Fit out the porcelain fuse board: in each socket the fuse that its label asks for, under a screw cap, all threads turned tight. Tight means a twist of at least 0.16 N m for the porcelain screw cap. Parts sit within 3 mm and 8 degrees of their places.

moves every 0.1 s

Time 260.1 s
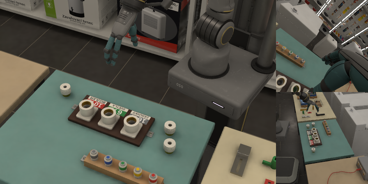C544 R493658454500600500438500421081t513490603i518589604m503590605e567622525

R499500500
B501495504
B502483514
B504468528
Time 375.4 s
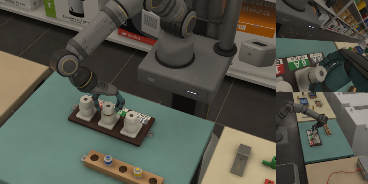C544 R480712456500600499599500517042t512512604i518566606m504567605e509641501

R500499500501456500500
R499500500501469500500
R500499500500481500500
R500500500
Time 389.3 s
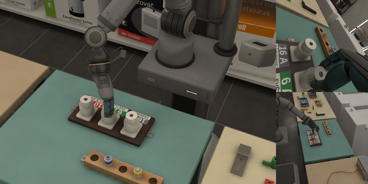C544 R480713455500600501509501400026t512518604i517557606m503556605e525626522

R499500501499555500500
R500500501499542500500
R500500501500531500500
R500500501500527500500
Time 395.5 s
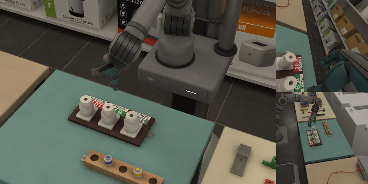C544 R483688461500600500469499595058t512504604i518575605m503574605e529631506

hold
hold
hold
hold
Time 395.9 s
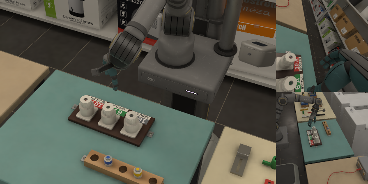C544 R483688461500600500469499595058t512504604i518575605m503574605e529631506

done
